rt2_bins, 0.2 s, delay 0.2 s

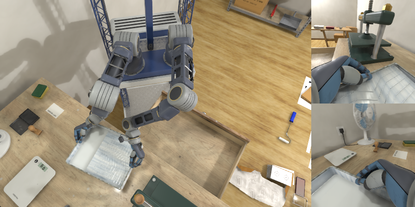R 534 -483 209, 74 -32 -60, -46 -89 -9, 0, tips 12 32 104, 18 43 105, 2 43 104, -11 42 102. L 718 -208 214, 58 -55 -60, -65 -76 8, 0, tips 17 -33 105, 18 -43 105, 7 -44 104, -10 -43 102. Camera 952 -121 1240, -48 8 -87, 18 98 -1

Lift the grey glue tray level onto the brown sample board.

0 128 127 119 128 128 128 255 128 128 128 128 128 128 128 128 128 128 128 128 129 127 119 128 128 128 255 128 128 128 128 128 128 127 125 130 128 128 128
